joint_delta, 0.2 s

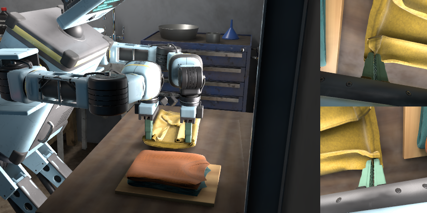R joints 125 22 -95 114 92 -85 87, 413 -40 55, 0 0 -100, 8 -100 0, 5. L joints 120 5 -88 74 87 -91 -105, 546 -28 54, 0 1 -100, -9 100 0, 3. Torso joints 338. Base. Camera 745 -1215 575, -23 92 -32, 97 25 1

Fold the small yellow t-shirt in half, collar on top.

R489511494508484512498501 L492489493489491504500502
